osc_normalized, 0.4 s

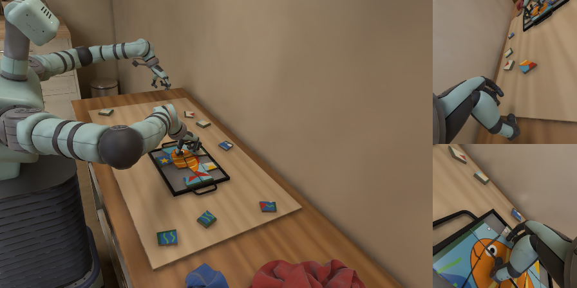R 576 -242 29, -1 3 -100, 100 4 0, 25, tips 13 13 91, 13 64 91, 5 38 53. L 653 237 76, -1 -1 -100, -62 78 0, 27, tips 13 -12 91, 13 -66 92, 6 -37 62. Base. Camera 193 -1001 627, 46 70 -54, 86 -49 10

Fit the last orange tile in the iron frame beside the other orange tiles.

[0.007, 0.005, 0.045, 0.000, 0.000, 0.000, 0.34, -0.002, -0.034, 0.003, -0.001, 0.032, 0.002, 0.000, 0.000, 0.000, 0.000, 0.000, 0.000, 0.000, 0.000, 0.000, 0.33, 0.000, 0.000, 0.000, 0.000, 0.000, 0.000, 0.000, 0.000, 0.000, 0.000, 0.000, 0.000]
